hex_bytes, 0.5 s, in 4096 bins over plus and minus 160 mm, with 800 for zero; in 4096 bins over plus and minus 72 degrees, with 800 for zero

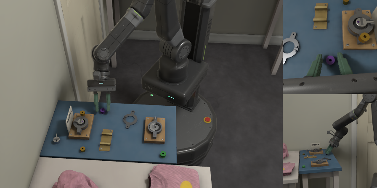R -158 988 861, 2 79 -61, -100 0 -3, 35. Base. Camera 1792, 0 72 69, 100 0 0

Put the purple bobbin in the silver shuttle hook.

8807EF77080D7FF7F8DD4800800800
